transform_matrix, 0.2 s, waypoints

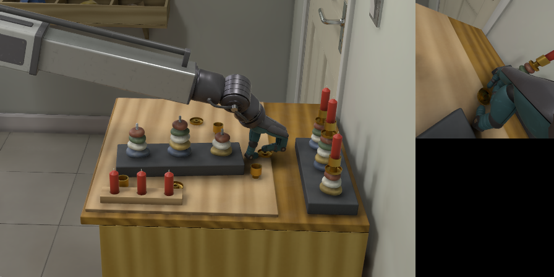R 911 -18 807, -1 -1 -100, 91 42 -1, 25, tips 16 18 106, 16 79 105, 6 36 86, -8 31 79, -18 32 71. Base. Camera 572 -1483 1667, 12 87 -48, 99 -12 3
matrix: -0.425 0.905 -0.009 0.911 0.905 0.425 -0.006 -0.018 -0.001 -0.011 -1.000 0.807; gripper: 0.025; thumb: 0.016 0.018 0.106; index: 0.016 0.079 0.105; middle: 0.006 0.036 0.086; ring: -0.008 0.031 0.079; little: -0.018 0.032 0.071
base: 0.000 0.000 0.000

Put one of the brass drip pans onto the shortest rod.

matrix: -0.425 0.905 -0.008 0.911 0.905 0.425 -0.004 -0.019 -0.001 -0.009 -1.000 0.803; gripper: 0.019; thumb: 0.017 0.022 0.104; index: 0.017 0.074 0.105; middle: 0.007 0.036 0.086; ring: -0.009 0.031 0.078; little: -0.017 0.032 0.071
